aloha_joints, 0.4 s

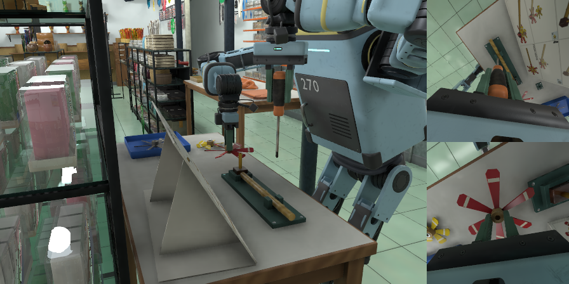R joints 96 40 -95 126 -107 84 -82, 359 -140 72, 1 1 -100, 21 98 1, 25. L joints 130 54 -90 122 108 -98 115, 387 231 297, 1 1 -100, 72 -69 0, 29. Torso joints 461. Base. Camera 800 932 432, -32 -90 -29, -94 34 -2
[2.264, 0.937, -1.569, 2.126, 1.886, -1.711, 2.014, 0.26, 1.684, 0.706, -1.659, 2.193, -1.861, 1.470, -1.424, 0.23, 0.461, 0.000, 0.000, 0.000]

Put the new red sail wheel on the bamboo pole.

[2.264, 0.937, -1.569, 2.127, 1.887, -1.711, 2.015, 0.00, 1.785, 0.502, -1.587, 2.106, -1.715, 1.550, -1.389, 0.00, 0.461, 0.000, 0.000, 0.000]
